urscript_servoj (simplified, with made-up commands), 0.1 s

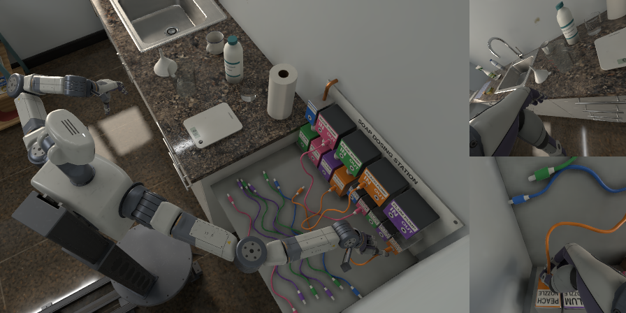R joints 10 83 -13 43 69 -43 -136, 358 -964 107, 28 -94 -18, 13 23 -97, 0, tips 19 44 123, 18 50 124, 6 44 64, -9 41 57, -21 41 52. L joints 94 60 -59 140 80 -103 74, 397 199 274, 0 0 -100, -100 0 0, 96, tips 15 12 123, 21 -106 124, 4 -106 125, -13 -107 122, -28 -104 102. Torso joints 627. Base. Camera -150 -689 1375, 42 26 -87, 47 -88 -4
right: servoj([0.1756, 1.4505, -0.2355, 0.7590, 1.1981, -0.7436, -2.3776])
right: rq_move(255)
right: set_thumb([0.019, 0.044, 0.123])
right: set_index([0.018, 0.050, 0.124])
right: set_middle([0.006, 0.044, 0.064])
right: set_ring([-0.009, 0.041, 0.057])
right: set_little([-0.021, 0.041, 0.052])
left: servoj([1.6369, 1.0400, -1.0356, 2.4353, 1.4019, -1.7974, 1.2999])
left: rq_move(0)
left: set_thumb([0.015, 0.012, 0.123])
left: set_index([0.021, -0.106, 0.124])
left: set_middle([0.004, -0.106, 0.125])
left: set_ring([-0.013, -0.107, 0.122])
left: set_little([-0.028, -0.104, 0.102])
set_torso([0.627])
set_base([0.000, 0.000, 0.0000])

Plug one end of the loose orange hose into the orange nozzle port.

right: servoj([0.2836, 1.4100, -0.2418, 0.7369, 1.1294, -0.7626, -2.4147])
right: set_thumb([0.017, 0.057, 0.118])
right: set_index([0.020, 0.036, 0.119])
right: set_middle([0.006, 0.045, 0.063])
right: set_ring([-0.010, 0.042, 0.057])
left: servoj([1.6308, 1.0361, -1.0422, 2.4244, 1.3919, -1.7930, 1.2922])
set_base([0.000, 0.000, 0.0015])
